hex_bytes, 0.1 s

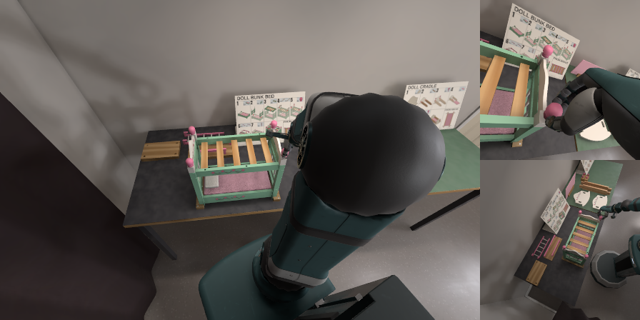R 174 545 501, -12 99 3, 39 2 92, 20, tips 15 28 124, 21 64 126, 4 61 126. Base. Camera 895, 0 77 64, 100 0 0

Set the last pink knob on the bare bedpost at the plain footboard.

800800800800800800F20800800800800800800800800800800800800
